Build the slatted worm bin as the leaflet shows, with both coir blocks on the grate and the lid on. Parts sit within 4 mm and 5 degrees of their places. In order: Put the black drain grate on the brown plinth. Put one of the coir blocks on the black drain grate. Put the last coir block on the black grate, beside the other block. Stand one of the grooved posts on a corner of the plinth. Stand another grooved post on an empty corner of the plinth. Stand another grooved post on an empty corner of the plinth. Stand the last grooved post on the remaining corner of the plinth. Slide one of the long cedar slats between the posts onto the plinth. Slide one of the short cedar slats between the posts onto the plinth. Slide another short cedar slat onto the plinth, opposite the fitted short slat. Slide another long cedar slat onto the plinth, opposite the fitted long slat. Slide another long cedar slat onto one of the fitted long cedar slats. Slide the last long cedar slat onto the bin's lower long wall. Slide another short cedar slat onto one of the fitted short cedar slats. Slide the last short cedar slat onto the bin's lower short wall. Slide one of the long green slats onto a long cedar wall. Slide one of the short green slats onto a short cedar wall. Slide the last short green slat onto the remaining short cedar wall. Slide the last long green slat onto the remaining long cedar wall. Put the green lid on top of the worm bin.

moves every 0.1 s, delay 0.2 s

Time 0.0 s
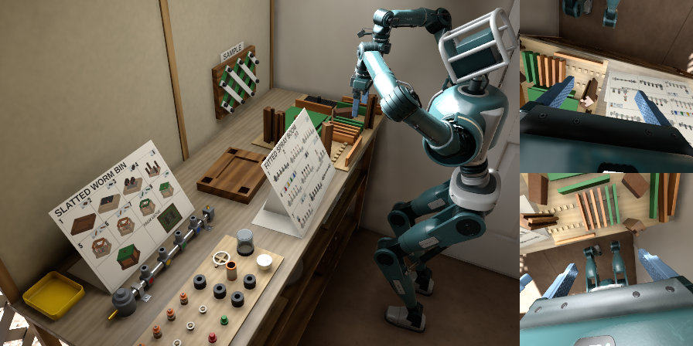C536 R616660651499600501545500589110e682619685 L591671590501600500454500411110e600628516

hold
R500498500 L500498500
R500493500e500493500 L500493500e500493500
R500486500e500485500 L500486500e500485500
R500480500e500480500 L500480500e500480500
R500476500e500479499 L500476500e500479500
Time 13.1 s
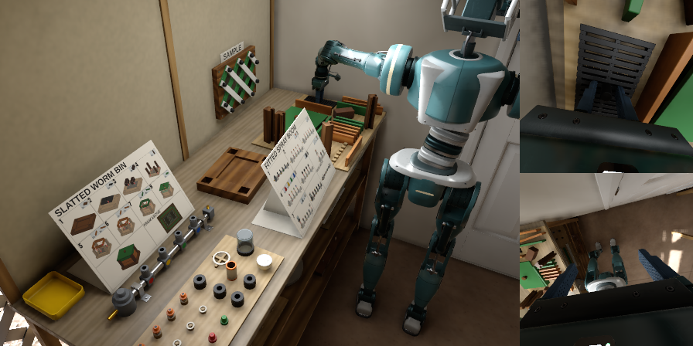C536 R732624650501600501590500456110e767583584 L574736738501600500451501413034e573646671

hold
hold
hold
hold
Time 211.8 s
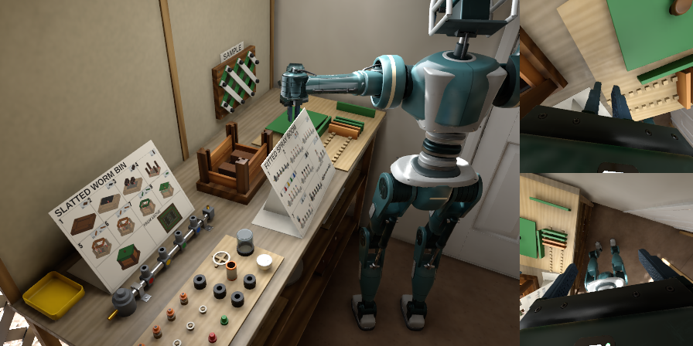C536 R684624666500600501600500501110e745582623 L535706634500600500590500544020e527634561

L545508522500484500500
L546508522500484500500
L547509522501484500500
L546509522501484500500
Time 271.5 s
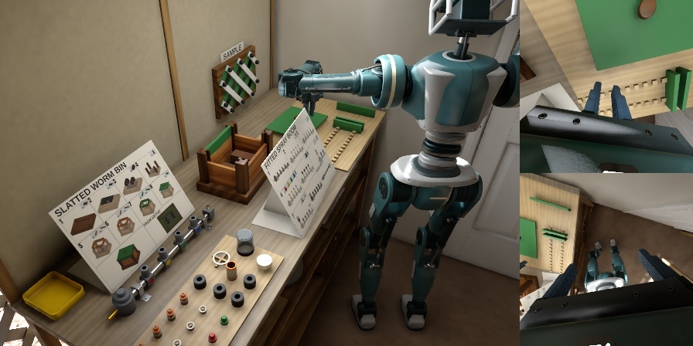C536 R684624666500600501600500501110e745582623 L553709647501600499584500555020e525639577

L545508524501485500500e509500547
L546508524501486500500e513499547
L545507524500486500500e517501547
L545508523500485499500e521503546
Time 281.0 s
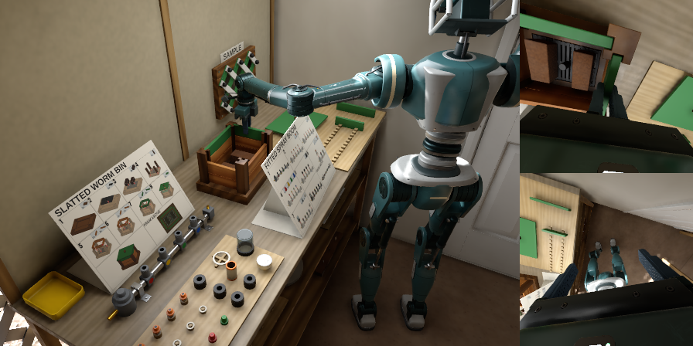C536 R684624666500600501600500501110e745581623 L485705605500600501541499591011e531641547

L500501499499501500500
hold
L500501500
L500501500500500500510
L500501500500500500509
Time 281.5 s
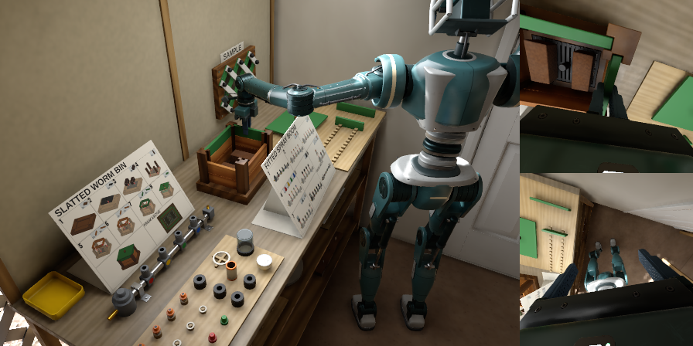C536 R684624666500600501600500501110e745581623 L485705605500600500541500591011e531641547

hold
hold
L500498500
L500489500
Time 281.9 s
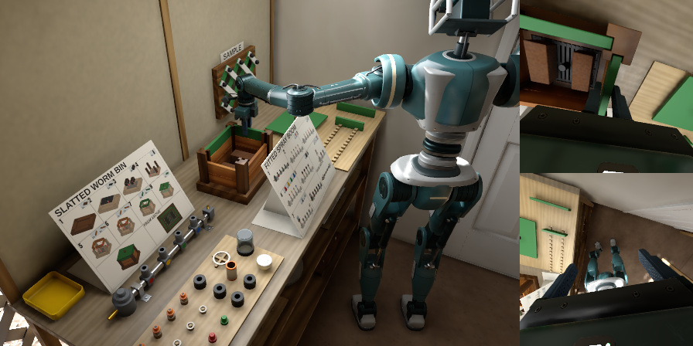C536 R684624666500600501600500501110e745581623 L485705605500600500541500591020e531641547

L501480500
L502477501e501501498
L505480503
L512487508
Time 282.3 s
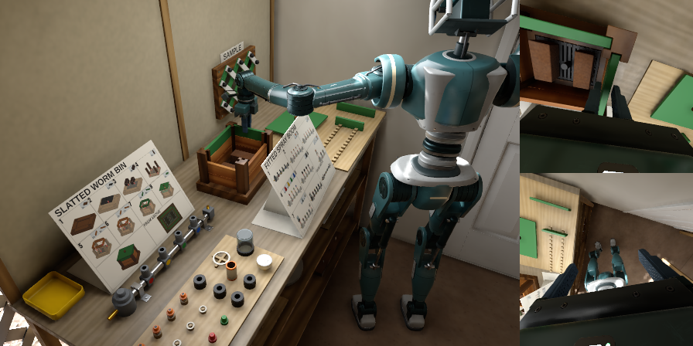C536 R684624666500600501600500501110e745581623 L485701605500600500541500591020e531640546

L520495512
L530501518500501499500
L539506524
L543509527e498502505
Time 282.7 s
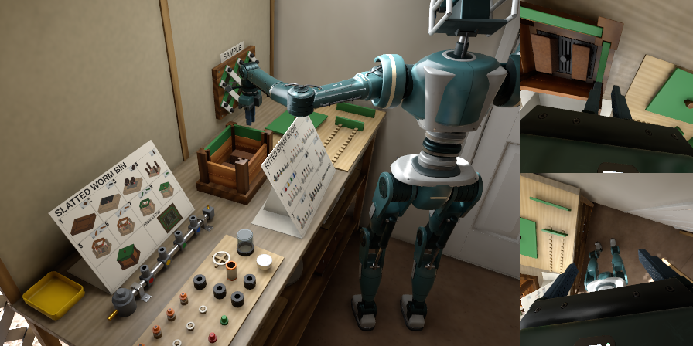C536 R684624666500600501600500501110e745581623 L490695608500600500541500591020e532640546

L543509526500501500500e497504508
L542508526
L542508526
L542509526
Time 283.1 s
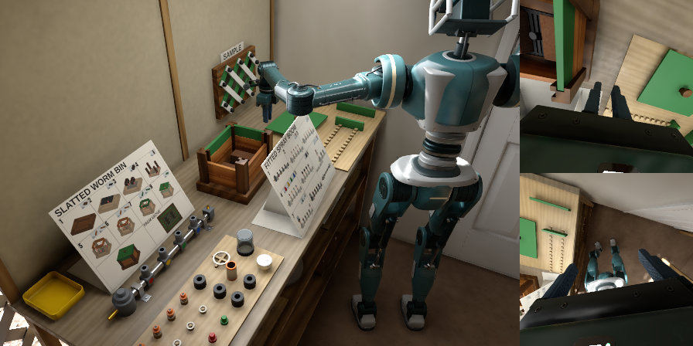C536 R684624666500600501600500501110e745582623 L508698619500600500543500590020e531641548

L543509526500501499500
L543508526
L543508526500501500500
L542508526
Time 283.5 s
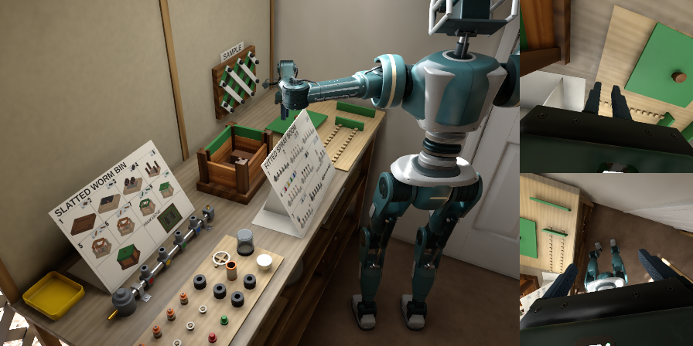C536 R684624666500600501600500501110e745581623 L526702631500600500543500590020e528640556

L542508526
L543508526501501499500
L543509526
L543509525500501500500
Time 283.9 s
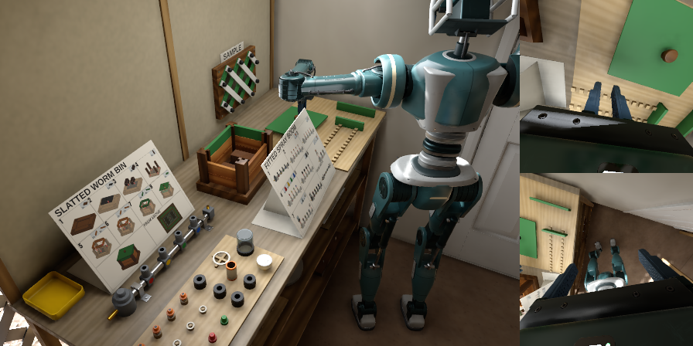C536 R684624666500600501600500501110e745581623 L545705642500600499544500590020e525639571

L543508526500501500500
L543508526e509501548
L542508526e512499547
L542508526500501500500
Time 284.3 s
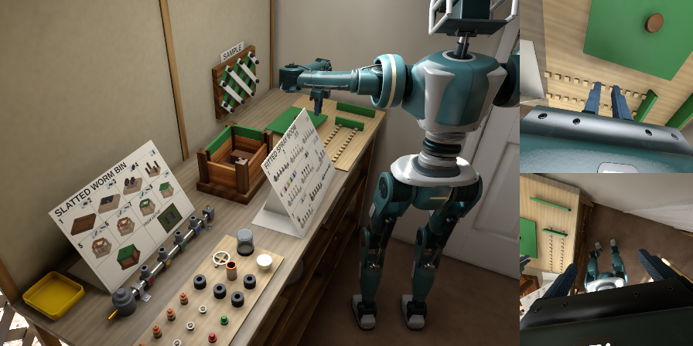C536 R684624666500600501600500501110e745581623 L564709654501600500546500589020e526640591

L543508526
L542508526501501499500
L541509525501501499500
L538510523
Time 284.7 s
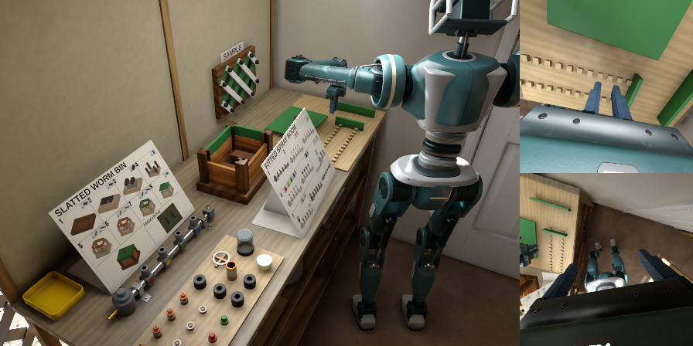C536 R684624666500600501600500501110e745581623 L582713665500600499546501589020e533640612

L532511519e524504530
L521511513
L510511506
L503511502500501500500
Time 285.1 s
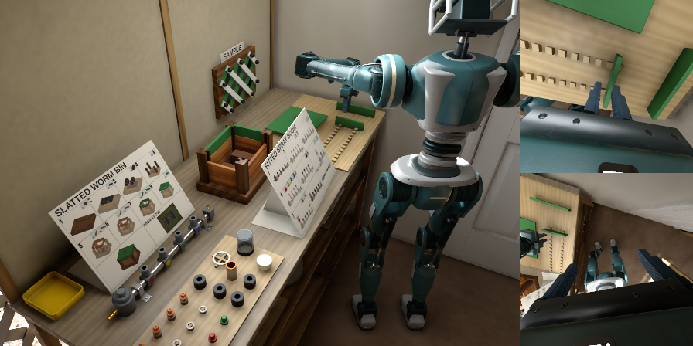C536 R684624666500600501600500501110e745581623 L599717675501600499547500588020e544643628

L500510500
L500509500
L500508500
L500506500
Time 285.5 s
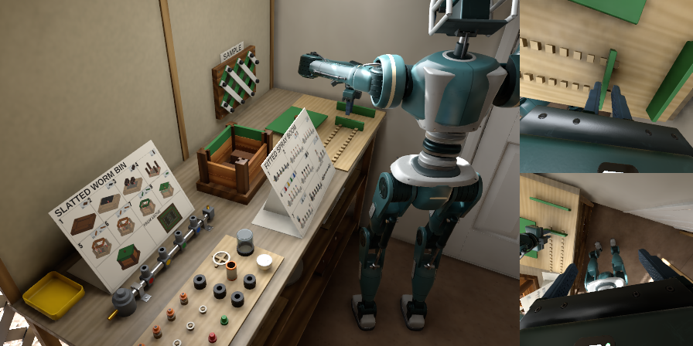C536 R684624666500600501600500501110e745581623 L601722677501600499548500588020e546645630

L500504500
hold
hold
hold
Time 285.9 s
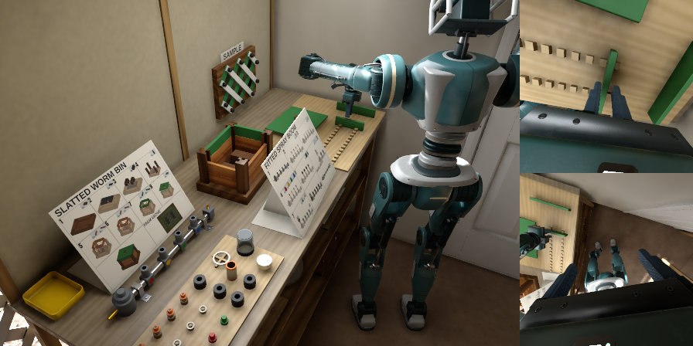C536 R684624666500600501600500501110e745581623 L601725677501600499548500588020e547646631

L500504500
L500509500
L500514500
L500517500
L500517499
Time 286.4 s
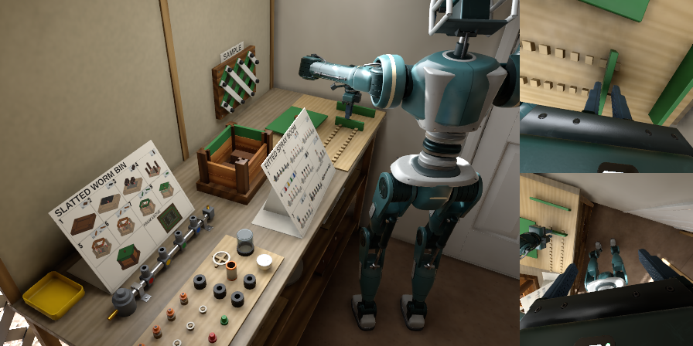C536 R684624666500600501600500501110e745581623 L601727677501600499548500588020e547647631

L499514500
L500510500
L500506500
hold
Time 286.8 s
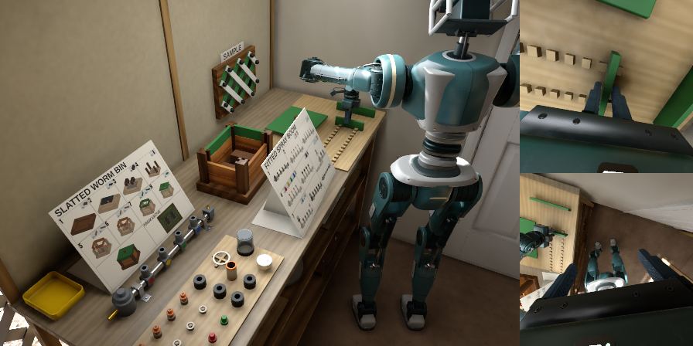C536 R684624666500600501600500501110e745581623 L601734677501600499548500588020e548650632

hold
L500500500500500500480
hold
hold
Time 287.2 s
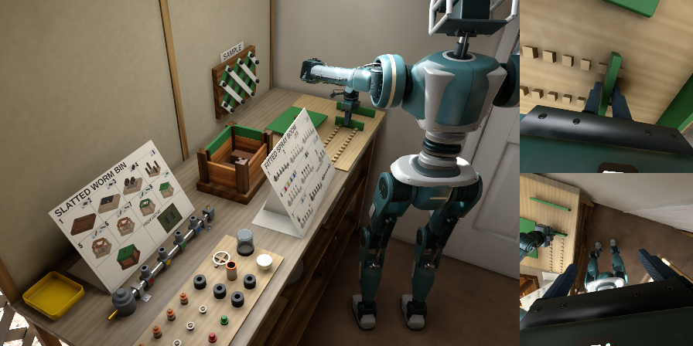C536 R684624666500600501600500501110e745581623 L601735677501600499548500588020e549651632

hold
hold
hold
L500497500
L500494500
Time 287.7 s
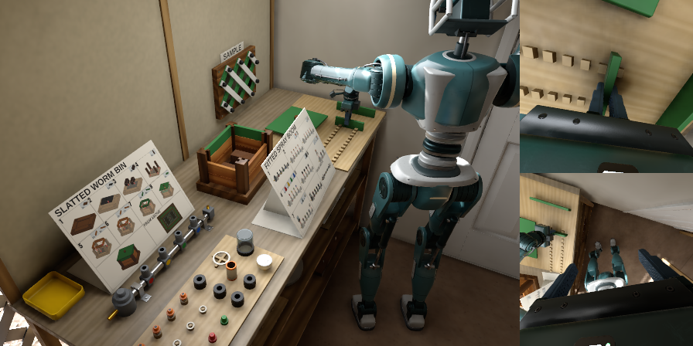C536 R684624666500600501600500501110e745581623 L601735677501600499548500588011e549651632

L500490500
L500488500
L499485500
L497483498
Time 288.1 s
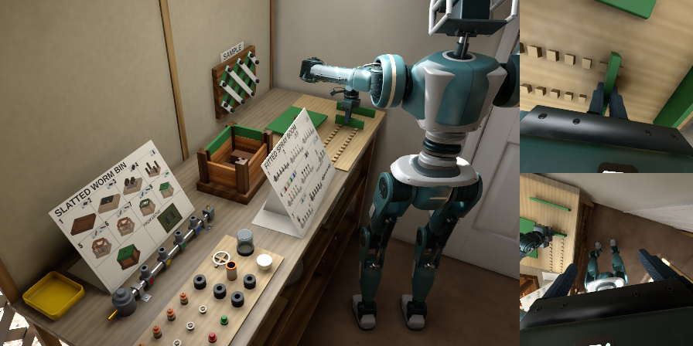C536 R684624666500600501600500501110e745581623 L601732677501600499548500588011e548650631

L489481495
L479481491
L468483485e477487474
L460484481500499500500
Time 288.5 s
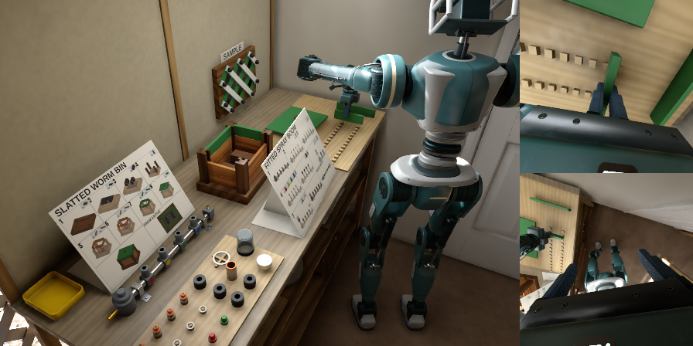C536 R684624666500600501600500501110e745581623 L598725675501600499548500588011e545647629

L456485479
L456485478
L457485478
L457485477499499500500
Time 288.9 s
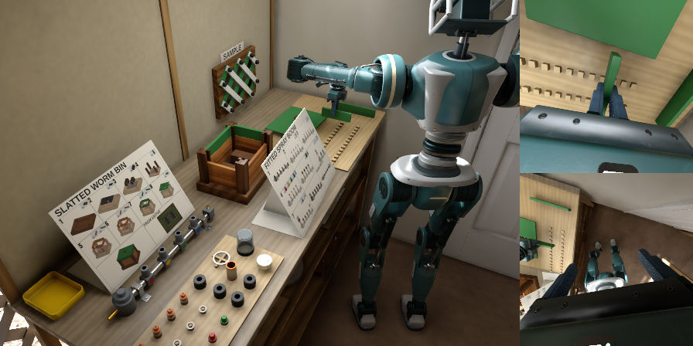C536 R684624666500600501600500501110e745581623 L580718667501600500547500588011e534642614

L457485476
L458485475
L458485474500499500500
L459485473
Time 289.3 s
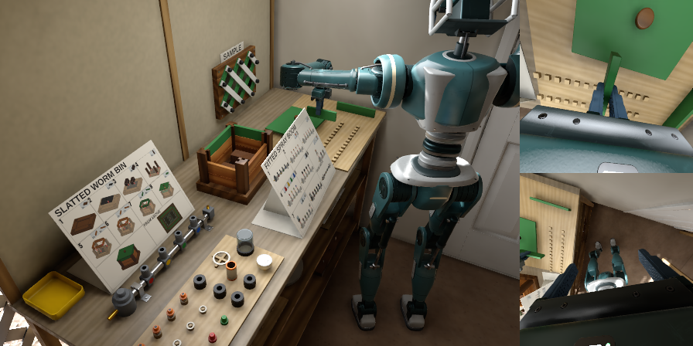C536 R684624666500600501600500501110e745581623 L562711656501600500546500589011e527640594

L459485473
L460485473
L460484471e504503461
L461484471500499500500e506505463
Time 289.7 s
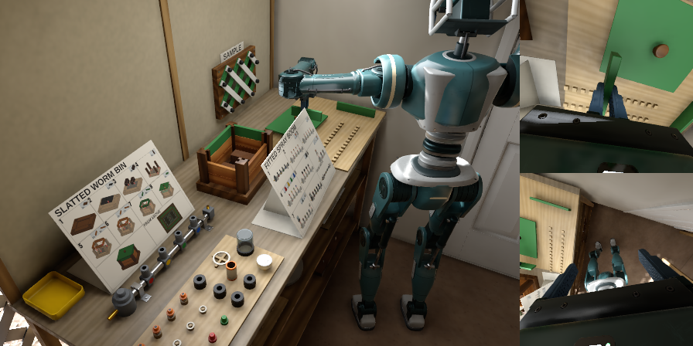C536 R684624666500600501600500501110e745581623 L544704645501600500546499589011e525639574

L462485470e507505466
L462485469e508504468
L463485469499499501500
L463484468
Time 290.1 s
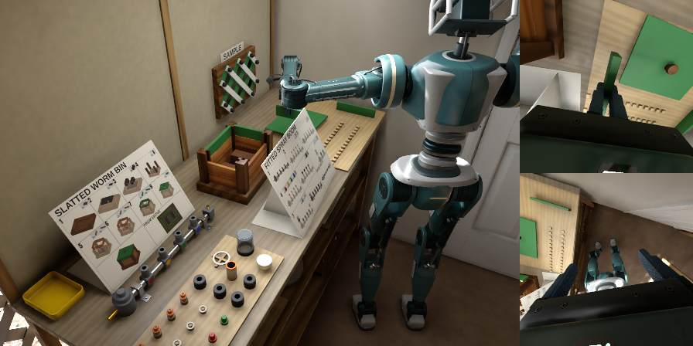C536 R684624666500600501600500501110e745581623 L527697631502600501545499589011e527640558

L464485467
L464485466500499500500e509504479
L465486465
L466487465
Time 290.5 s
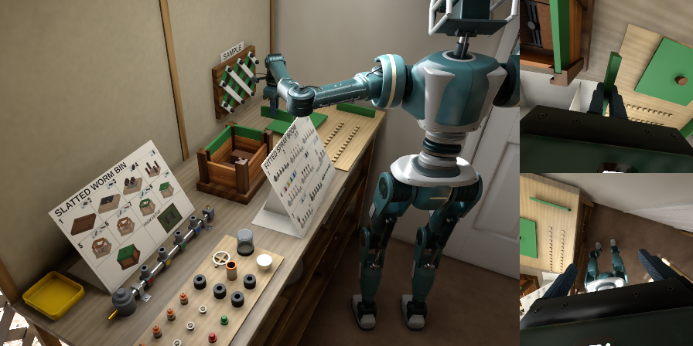C536 R684624666500600501600500501110e745581623 L511690617501600500544499590011e531641546

L467490465
L466493463500499500500
L466494462e506502490
L467494461e504499493
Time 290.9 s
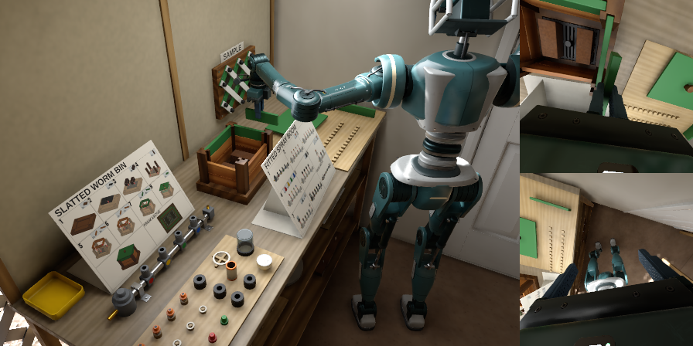C536 R684624666500600501600500501110e745581623 L496685601501600501544499590011e535641539

L469494461e504488492
L469494460499499501500e503487494
L470494460
L470494459
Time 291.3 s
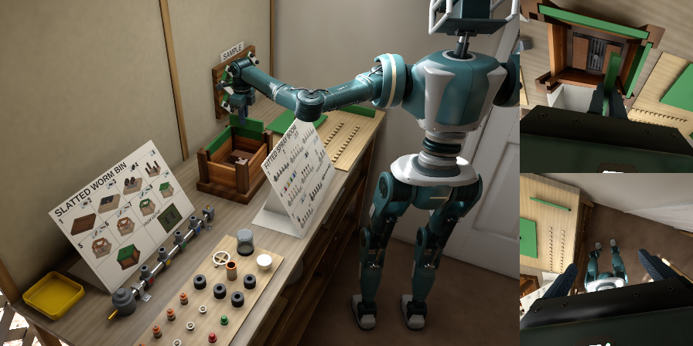C536 R684624666500600501600500501110e745581623 L481683584502600501543499590011e537639536

L470495458
L472495459500499501500
L477499466
L483503475
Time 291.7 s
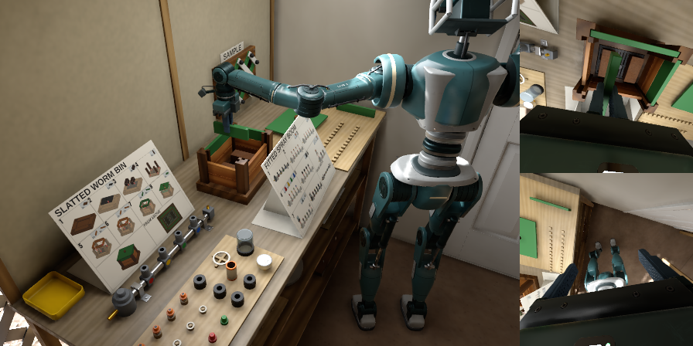C536 R684624666500600501600500501110e745581623 L468680566501600501542499591011e537636536

L490506484
L495508492
L498509498
L499509500
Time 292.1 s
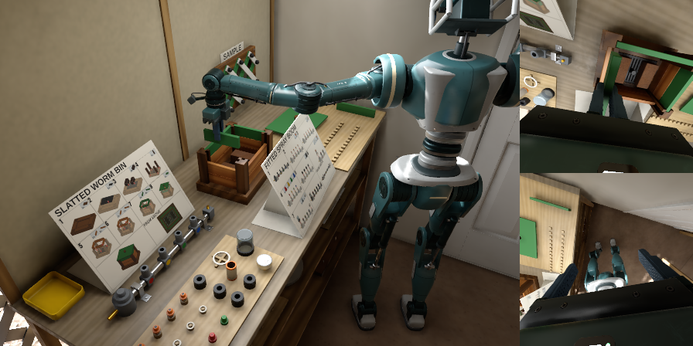C536 R684624666500600501600500501110e745581623 L462682556500600501541499591011e535635539

L500509500e499507500
L500508500
L500506501
hold
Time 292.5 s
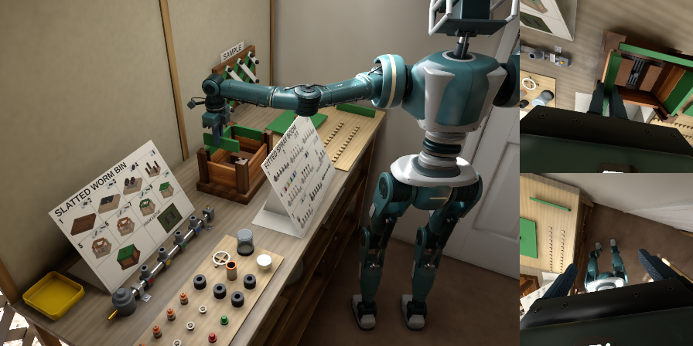C536 R684624666500600501600500501110e745582623 L462686555500600501541499591011e535637539

hold
L500500500
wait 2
L501505500
L501509500499501500500
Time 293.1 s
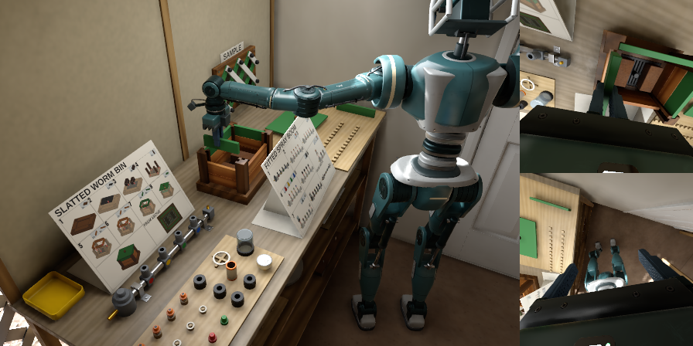C536 R684624666500600501600500501110e745582623 L462687556500600501541499591011e535638539

L500509500
L500507500
L500508500
L500510500
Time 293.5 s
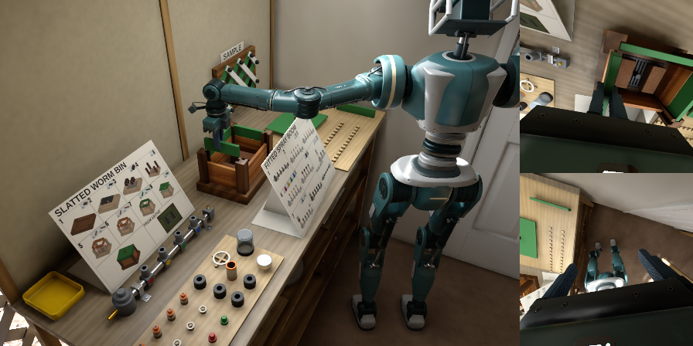C536 R684624666500600501600500501110e745582623 L462690556500600500542500591011e535639539

L500509500
L500508500
L500510499
L500513500
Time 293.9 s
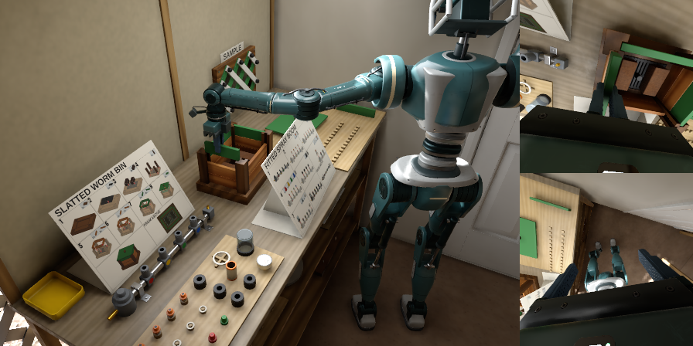C536 R684624666500600501600500501110e745582623 L462694556500600500542500591011e535640539

L500518500
L500521500
L500517500
L500510500
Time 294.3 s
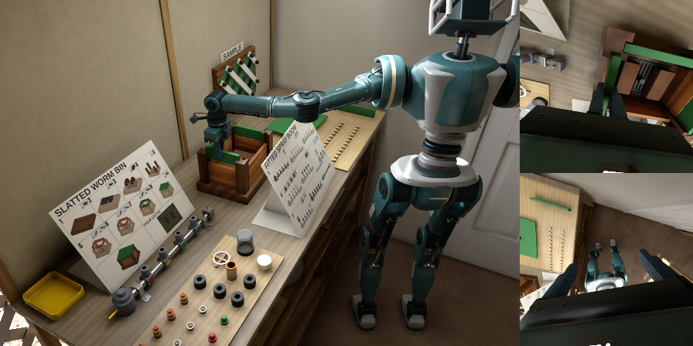C536 R684624666500600501600500501110e745582623 L462701555500600500542500591011e535642539

L500506500
L500504500
hold
hold
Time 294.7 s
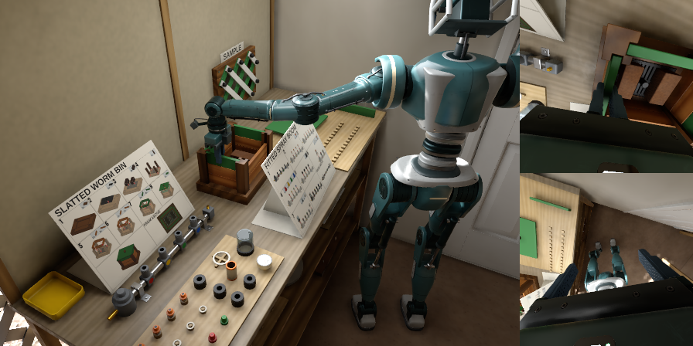C536 R684624666500600501600500501110e745582623 L462705556500600500542500591011e535644539

L499501500
hold
hold
L500501500
L500500500
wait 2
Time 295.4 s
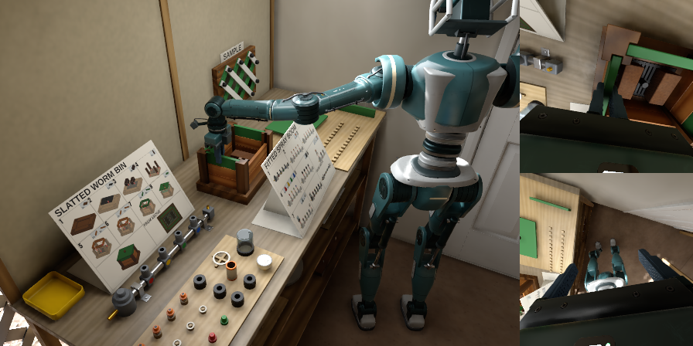C536 R684624666500600501600500501110e745582623 L462705556500600500542500591011e535644540

hold
L500500500500500500510
L500501500500500500509
hold
L500493500
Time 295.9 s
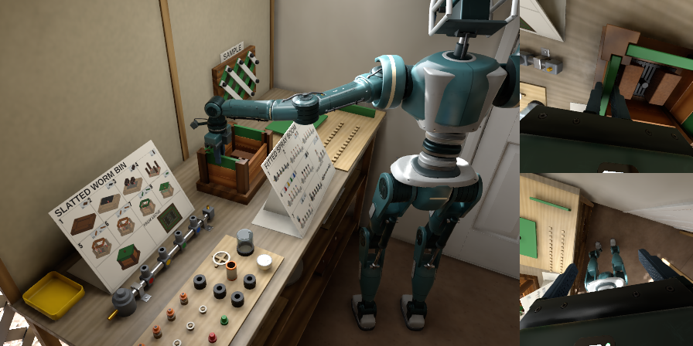C536 R684624666500600501600500501110e745582623 L462705556500600500542500591020e535644540

L501483500
L502477501
L503477503
L508482509
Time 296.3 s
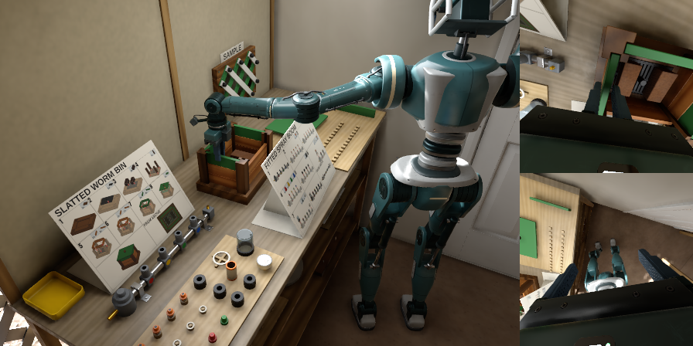C536 R684624666500600501600500501110e745582623 L462701556500600500542500591020e535643539

L516489517
L524495526e509502486
L530499533
L533501537501501500500
